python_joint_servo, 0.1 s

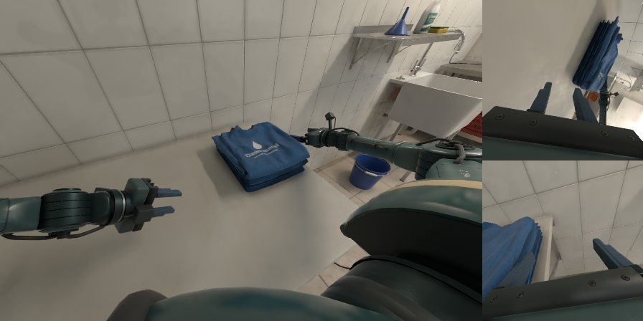R joints 48 73 -70 58 7 19 -103, 587 -613 876, 94 4 -35, 4 -100 0, 110. L joints 111 30 -132 115 -130 6 -42, 442 -10 914, 26 -72 -64, 21 -61 77, 41. Torso joints 359. Base. Head -28 40. Camera 104 -40 1297, 68 -36 -64, -47 -88 0
right.servo_j([0.839, 1.276, -1.220, 1.015, 0.114, 0.324, -1.794])
right.gripper.move(0.110)
left.servo_j([1.940, 0.532, -2.312, 2.012, -2.266, 0.113, -0.729])
left.gripper.move(0.041)
torso.move(0.359)
base.move(0.000, 0.000, 0.000)
head.move(-0.489, 0.698)

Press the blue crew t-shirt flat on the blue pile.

right.servo_j([0.827, 1.280, -1.209, 1.039, 0.121, 0.306, -1.803])
